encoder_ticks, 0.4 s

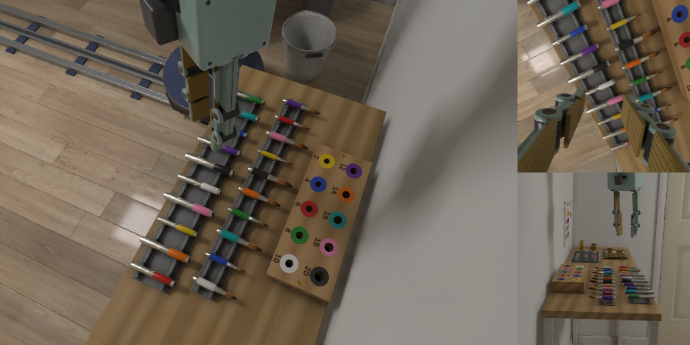R joints -37 36 104 -14 38 82, 672 430 1031, 13 -8 -99, 56 83 0, 52. Torso joints 164. Camera 882 596 1427, -36 -15 -92, -37 93 -1
1622,2454,3232,1891,2480,2985,52,164

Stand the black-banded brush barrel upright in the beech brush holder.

1602,2488,3242,1790,2487,3282,27,164
